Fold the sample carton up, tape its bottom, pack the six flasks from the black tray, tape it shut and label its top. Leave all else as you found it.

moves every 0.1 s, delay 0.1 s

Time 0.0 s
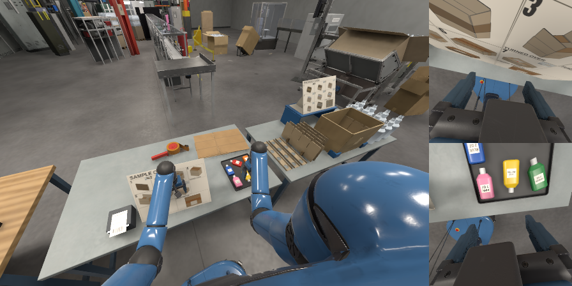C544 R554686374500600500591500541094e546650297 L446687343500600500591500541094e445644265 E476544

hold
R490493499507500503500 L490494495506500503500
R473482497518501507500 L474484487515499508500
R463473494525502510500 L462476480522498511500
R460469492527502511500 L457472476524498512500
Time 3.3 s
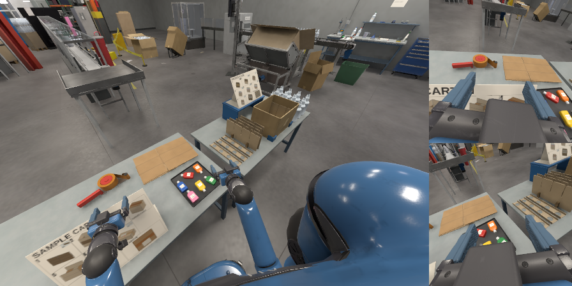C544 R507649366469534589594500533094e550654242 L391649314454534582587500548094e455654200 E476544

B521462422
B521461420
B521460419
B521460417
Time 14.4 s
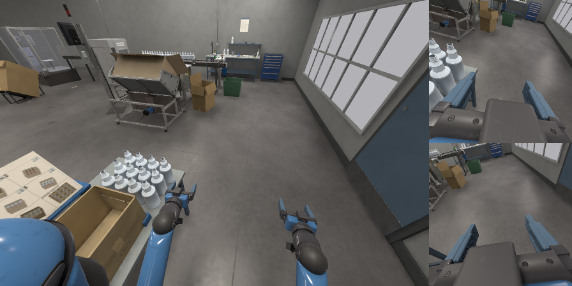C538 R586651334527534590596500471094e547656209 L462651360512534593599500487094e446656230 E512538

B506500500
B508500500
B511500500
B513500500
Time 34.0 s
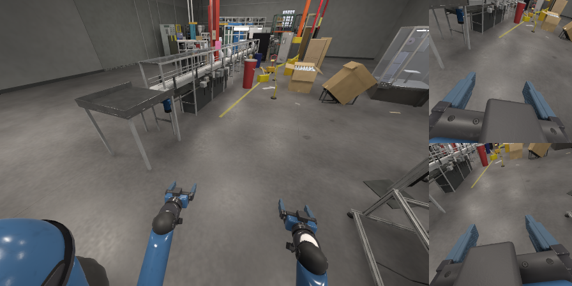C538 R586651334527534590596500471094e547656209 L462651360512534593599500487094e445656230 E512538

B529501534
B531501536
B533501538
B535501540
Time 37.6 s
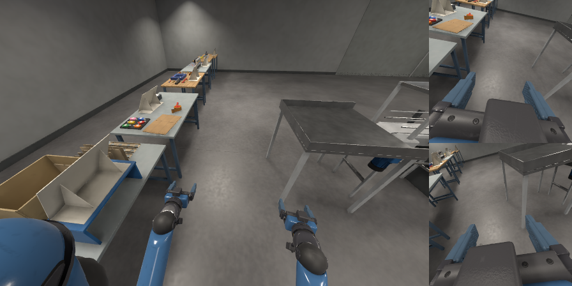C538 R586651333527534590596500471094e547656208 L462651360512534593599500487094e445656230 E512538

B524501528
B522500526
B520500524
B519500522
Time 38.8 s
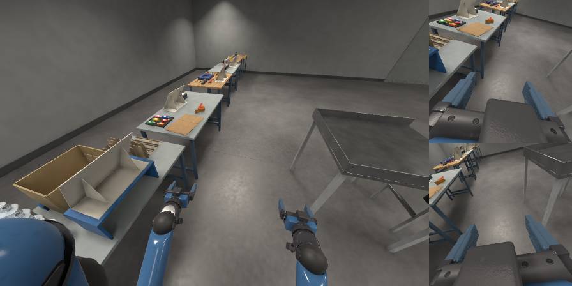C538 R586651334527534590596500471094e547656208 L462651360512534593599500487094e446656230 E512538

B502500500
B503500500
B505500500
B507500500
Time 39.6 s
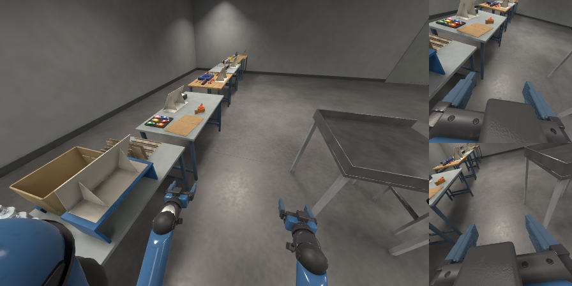C538 R586651334527534590596500471094e547656208 L462651360512534593599500487094e446656230 E512538

B516500500
B518500500
B520500500
B522500500
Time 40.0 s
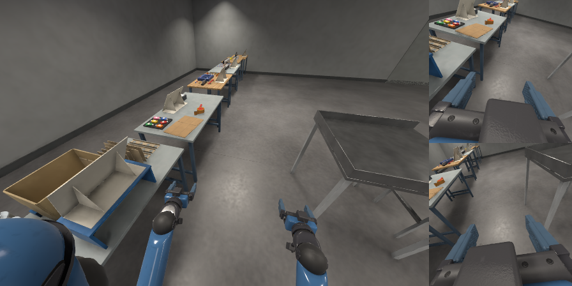C538 R586651334527534590596500471094e547656209 L462651360512534593599500487094e446656230 E512538

B523500500
B524500500
B526500500
B528500500
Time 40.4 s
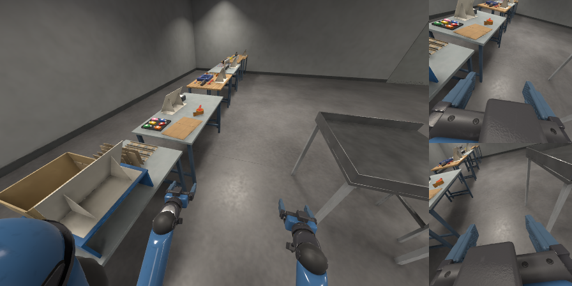C538 R586651334527534590596500471094e547656209 L462651360512534593599500487094e446656230 E512538

B529500500
B530500500
B532500500
B534500500
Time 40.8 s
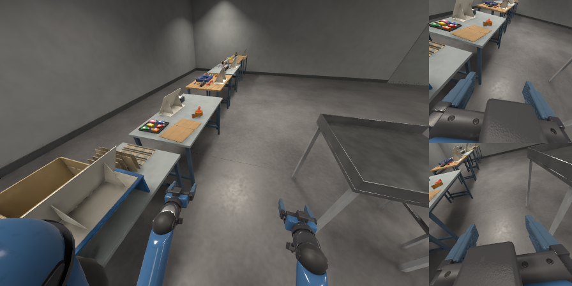C538 R586651334527534590596500471094e547656208 L462651360512534593599500487094e446656230 E512538

B535500500
B536500500
B536500500
B538500500
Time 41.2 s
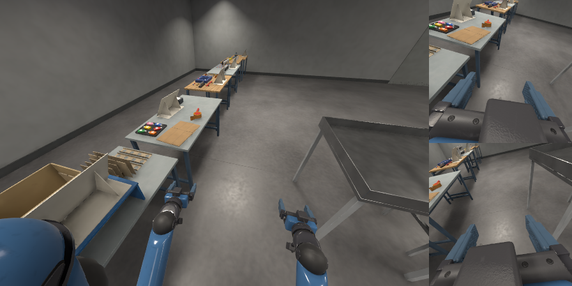C538 R586651334527534590596500471094e547656208 L462651360512534593599500487094e446656230 E512538

B539500500
B540500500
B540500500
B542500500
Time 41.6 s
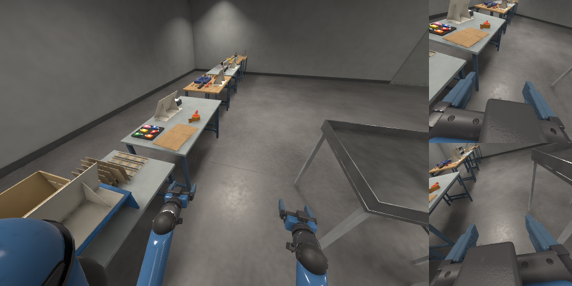C538 R586651334527534590596500471094e547656208 L462651360512534593599500487094e446656230 E512538

B543500500
B543500500
B544500500
B544500500
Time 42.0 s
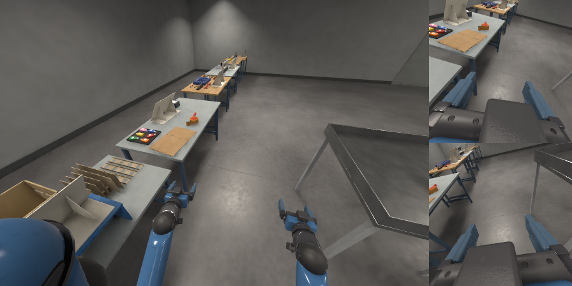C538 R586651334527534590596500471094e547656208 L462651360512534593599500487094e446656230 E512538

B545500500
B545500500
B546500500
B546500500
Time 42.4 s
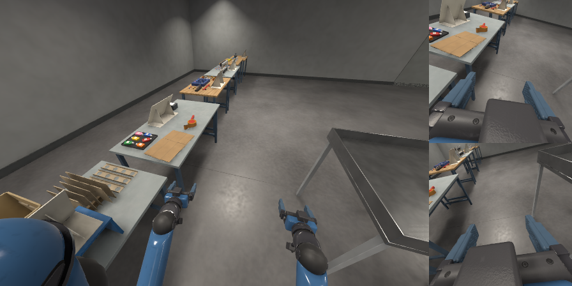C538 R586651334527534590596500471094e547656208 L462651360512534593599500487094e446656230 E512538

B546500500
B546500500
B546500500
B546500500
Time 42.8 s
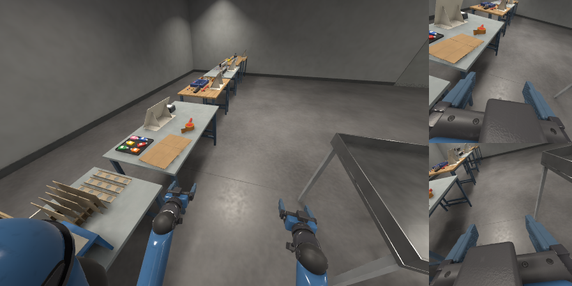C538 R586651334527534590596500471094e547656208 L462651360512534593599500487094e446656230 E512538

B546500500
B546500500
B546500500
B545500500
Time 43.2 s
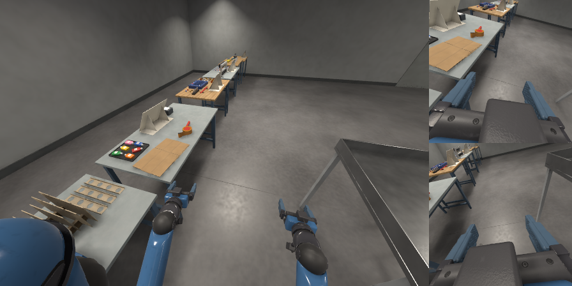C538 R586651334527534590596500471094e547656208 L462651360512534593599500487094e446656230 E512538

B545500500
B545500500
B545500500
B543500500
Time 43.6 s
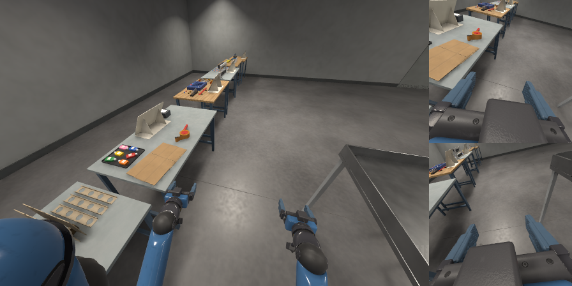C538 R586651334527534590596500471094e547656208 L462651360512534593599500487094e446656230 E512538

B542500500
B542500500
B542500500
B540500500
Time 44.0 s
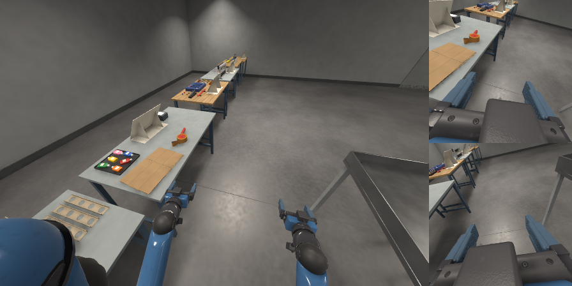C538 R586651334527534590596500471094e547656208 L462651360512534593599500487094e446656230 E512538

B539500500
B539500500
B538500500
B536500500
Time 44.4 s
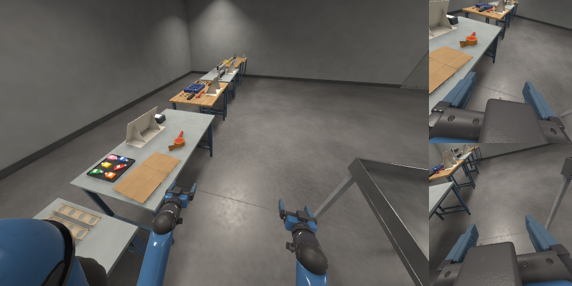C538 R586651334527534590596500471094e547656208 L462651360512534593599500487094e446656230 E512538

B535500500
B534500500
B532500500
B531500501
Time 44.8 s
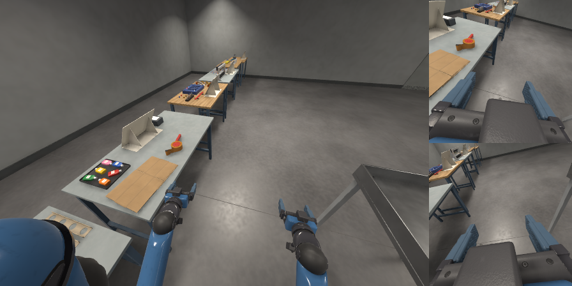C538 R586651333527534590596500471094e547656208 L462651360512534593599500487094e446656230 E512538

B530500501
B529500500
B527500499
B525500500
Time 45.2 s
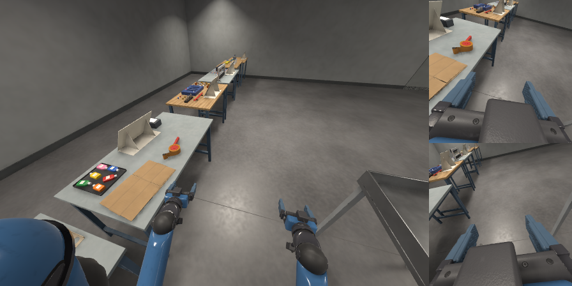C538 R586651333527534590596500471094e547656208 L462651360512534593599500487094e446656230 E512538

B524500500
B522500500
B521500500
B519500500
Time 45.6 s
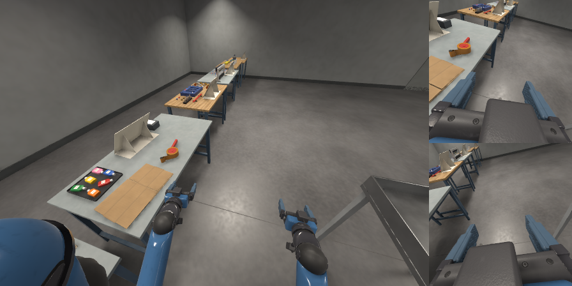C538 R586651334527534590596500471094e547656208 L462651360512534593599500487094e446656230 E512538

B518500500
B515500500
B514500500
B512500500
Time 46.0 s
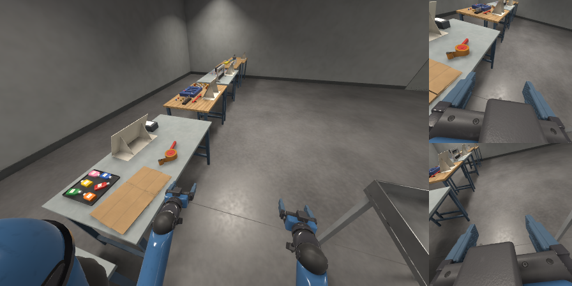C538 R586651333527535590596500471094e547656208 L462651360512534593599500487094e446656230 E512538

B510500500
B508500500
B507500500
B505500500
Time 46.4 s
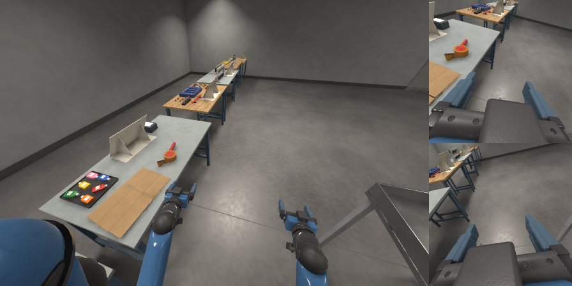C538 R586651334527534590596500471094e547656208 L462651360512534593599500487094e446656230 E512538

hold
B501500500
hold
hold
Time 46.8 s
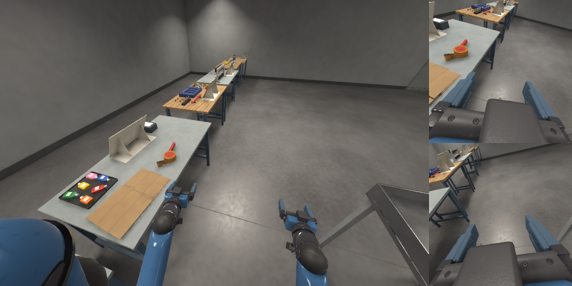C538 R586651334527534590596500471094e547656208 L462651360512534593599500487094e446656230 E512538

hold
hold
B501499502
B505497509
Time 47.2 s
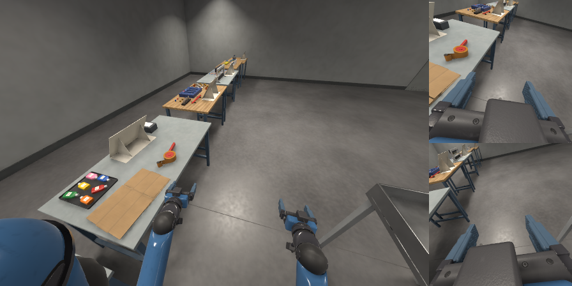C538 R586651334527534590596500471094e547656208 L462651360512534593599500487094e446656230 E512538

B510494518
B515491528
B520488537
B526486545
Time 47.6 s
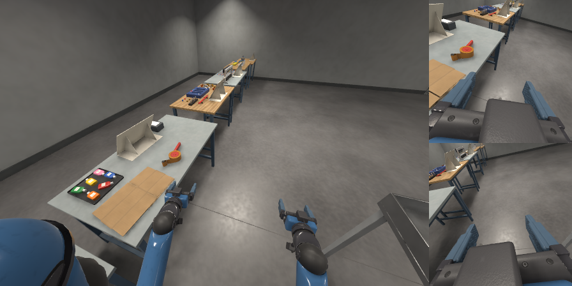C538 R586651334527534590596500471094e548656209 L462651360512534593599500487094e446656231 E512538

B530484552
B533482560
B537481566
B540480571
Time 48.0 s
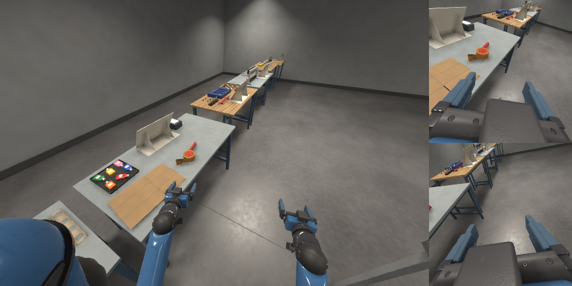C538 R586651334527534590596500471094e547656209 L462651360512534593599500487094e446656231 E512538

B542478574
B543477576
B544477578
B544478578
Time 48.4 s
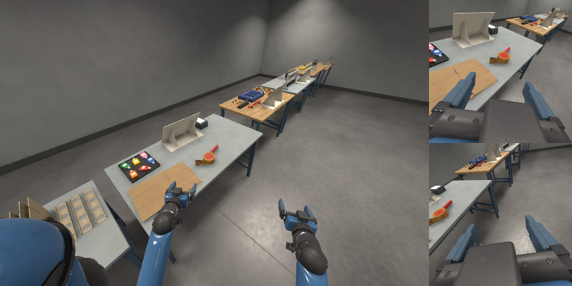C538 R585651334527534590596500471094e547656209 L461651360512534593599500487094e445656230 E512538

B543478577
B542478575
B540479572
B537481567
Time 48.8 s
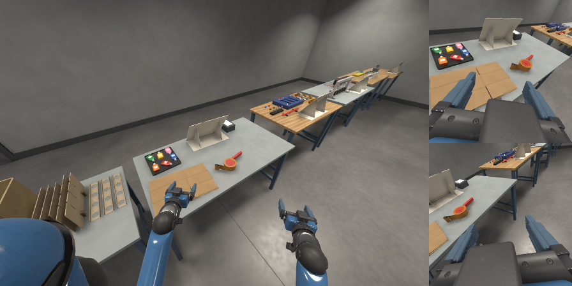C538 R586651334527534590596500471094e547656208 L462651360512534593599500487094e445656230 E512538

B534482561
B530483554
B526486547
B521489538
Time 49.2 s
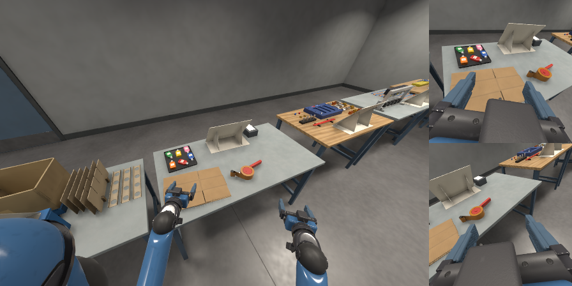C538 R585651333527535590596500471094e547656208 L461651360512534593599500487094e445656230 E512538

B516491530
B511493521
B505496511
hold
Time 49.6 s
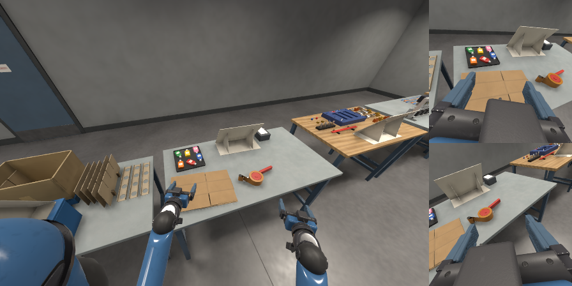C538 R586651333528535590596500471094e547656208 L462651360512534593599500487094e445656229 E512538

hold
hold
hold
hold
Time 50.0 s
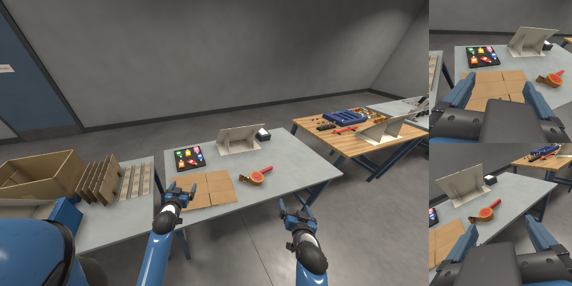C538 R586651334527534590596500471094e547656209 L462651360512534593599500487094e446656230 E512538

hold
hold
hold
hold
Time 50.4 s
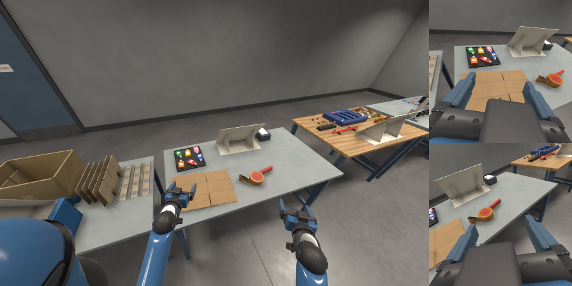C538 R586651334527534590596500471094e547656208 L462651360512534593599500487094e445656230 E512538

E491503
E469513
E442525
E424532
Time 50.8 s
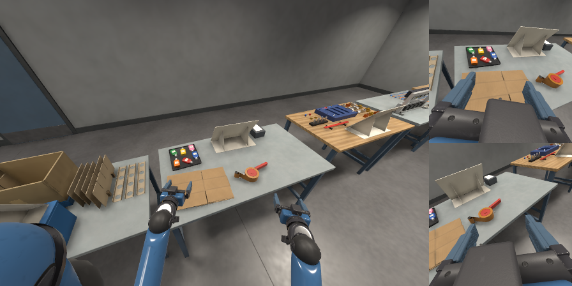C541 R574650343518534592598500481094e549655214 L448650356502534594600500498094e446655225 E506541

E428531
E451521
hold
hold
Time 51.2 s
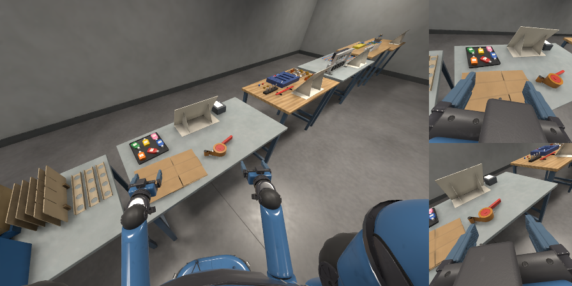C547 R543648359494534594600500506094e551653229 L418648341478534591597500523094e449653213 E491547

hold
hold
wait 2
R502520494491502502460 L507525509487507497466
R504540489482504504460 L514550518474513494500
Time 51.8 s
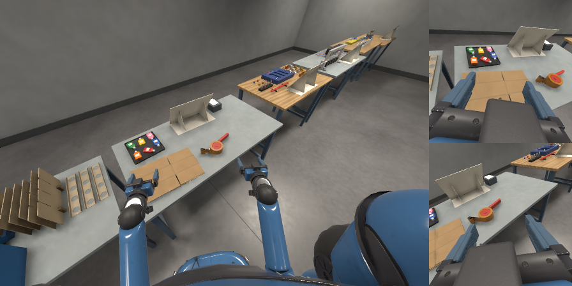C547 R542649360493536593600501507094e551653229 L417649340479537590597500523094e448654216 E491547

R504547488479504504460 L516558522470515493500
R504548488479504504500 L515559520470515493500
R504547487479504504460 L515558518471515493500
R504545486479505504460 L514557515472514493500
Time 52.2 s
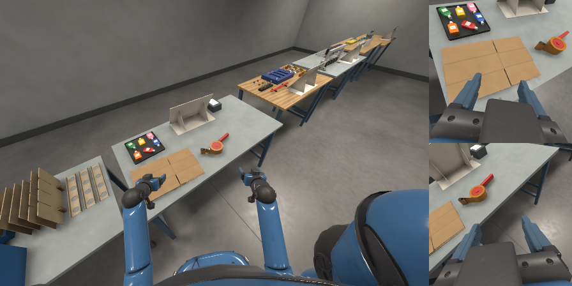C547 R544670353496563578600508499066e551653231 L424675349503574568600495501060e442655239 E491547

R504544485479505504460 L513556513474513494500
R504545484479504504460 L512556512476513494500
R504544485479504504470 L510556510480510495500
R504541486480504504500 L507552507484507497500
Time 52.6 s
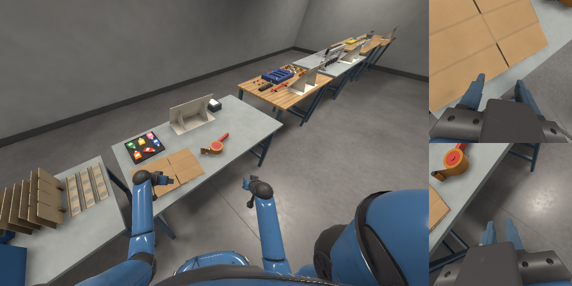C547 R546690347496584555599512489008e550654237 L430701356521592533597483485060e437651261 E491547

R502525492488503502500 L504532503491504498500
hold
R500499498 L500500498
hold
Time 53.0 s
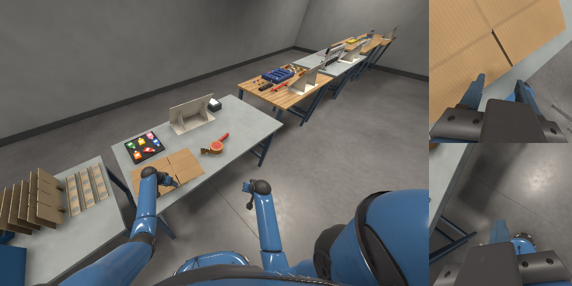C547 R546699344495591542598513483000e550655240 L431712357525595521596479482060e435649266 E491547

hold
hold
L500500502
R500500501 L500500502
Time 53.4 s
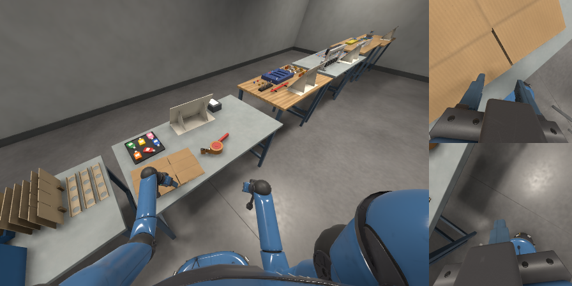C547 R546699344495591542598513484000e550655240 L431712357525595521596479482060e435649267 E491547

hold
R500500500
hold
hold
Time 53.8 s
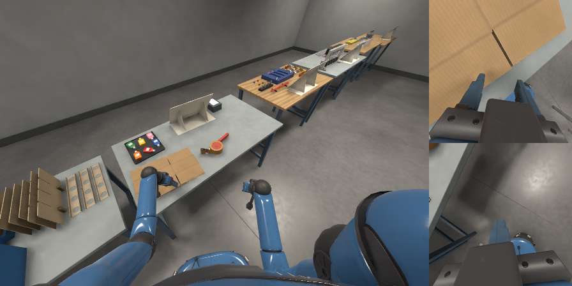C547 R546699344495591542598513484000e550655240 L431712357525594522596479482060e435649267 E491547

B501499502
B504497506
B509494512
B513491519
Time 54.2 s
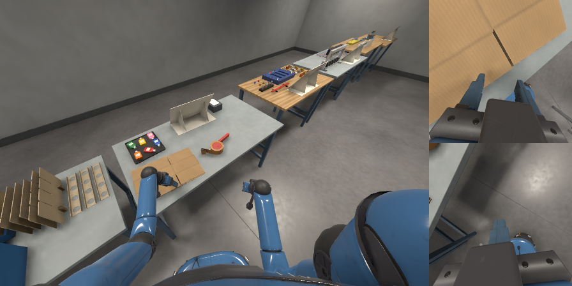C547 R547699345495591542598513484000e550655242 L431712357525594522596479482060e436649268 E491547

B518487526
B522484532
B526482538
B529481543
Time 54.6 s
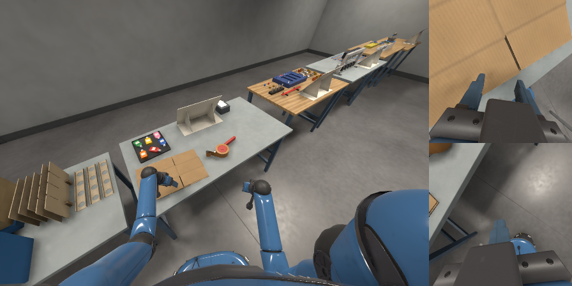C547 R546699345495591542598513484000e550655243 L431712357525594522596479482060e435649268 E491547

B532479547
B535477550
B537475553
B538475556
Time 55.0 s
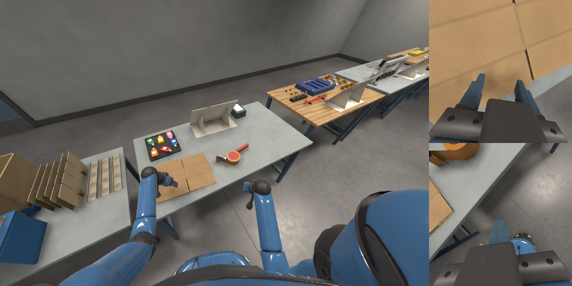C547 R547699345495591542598513484000e551655244 L431712357525594522596479482060e436649268 E491547

B539474557
L499500500 B540474558
B540474557
B539474556
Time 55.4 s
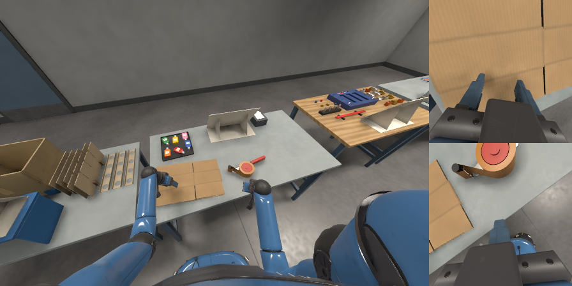C547 R546699344495591542598513484000e550655244 L431712357524595522596479482060e435649268 E491547

B537475554
B535477552
B533478549
B530479545
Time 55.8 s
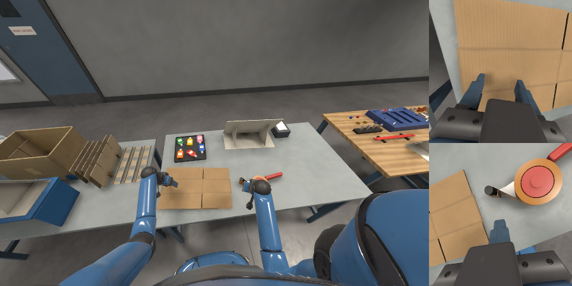C547 R546699344495591542598513484000e550655243 L431712357525595521596479482060e435649267 E491547

B527481540
B524484534
B519487528
B515490522
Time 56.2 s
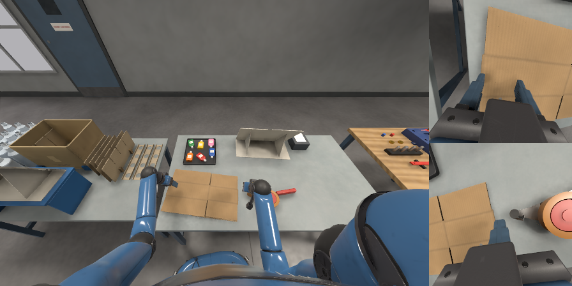C547 R546699344495591542598513484000e550655241 L431712357525595521596479482060e435649267 E491547

B510492516
B506495509
hold
hold
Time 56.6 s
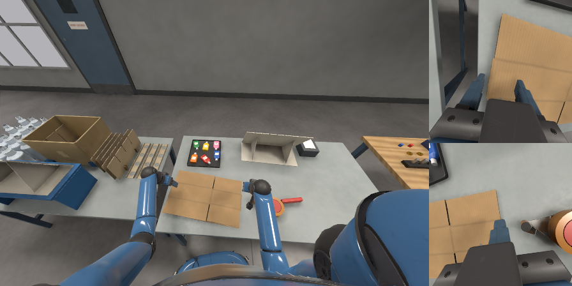C547 R546699344495591542598513484000e550655240 L431712357525595521596479482060e435649267 E491547

R500499499
hold
hold
R500515491496500500500
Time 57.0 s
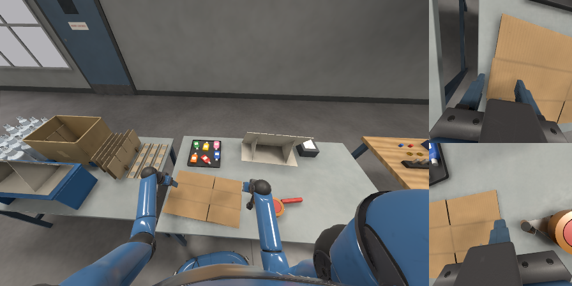C547 R547699344495591542598513484000e550655240 L431712357525594522596479482060e435649267 E491547

R500530482491500500500 L500499501500501500500
R500535479490501500500
R499531481491501500500
R499519488494500500500
